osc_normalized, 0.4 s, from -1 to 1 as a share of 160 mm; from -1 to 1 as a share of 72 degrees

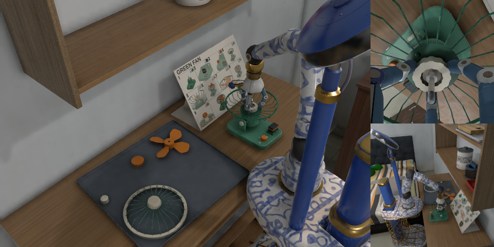R 450 -112 139, -1 0 -100, 51 -86 -1, 50, tips 0 -34 146, 28 16 146, -29 15 146. Base. Camera -500 849 1190, 64 -41 -65, -58 -82 -4

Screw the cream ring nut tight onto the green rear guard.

[-0.001, 0.000, 0.004, -0.008, 0.000, -0.663, 0.51, 0.000, 0.000, 0.000, 0.010, -0.003, 0.005, 0.007, 0.006, 0.005, 0.000, 0.000, 0.000]
